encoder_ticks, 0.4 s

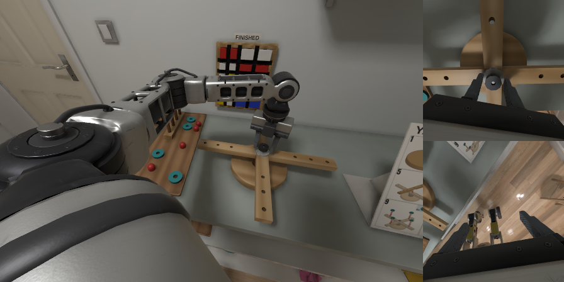R joints 115 50 -92 117 -68 97 -112, 363 -178 269, 0 0 -100, 0 -100 0, 110. L joints 79 47 -79 94 83 -94 -111, 477 229 118, 0 0 -100, 37 -93 0, 44. Torso joints 392. Base. Head 49 41. Camera 95 64 473, 49 57 -66, 76 -65 0
3353,2612,999,3375,1273,3157,776,110,2951,2578,1151,3123,2990,979,781,44,392,0,0,2048,2608,2518

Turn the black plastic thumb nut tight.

3353,2612,999,3375,1272,3157,776,110,2938,2576,1168,3122,2983,970,1333,44,392,0,0,2048,2608,2518
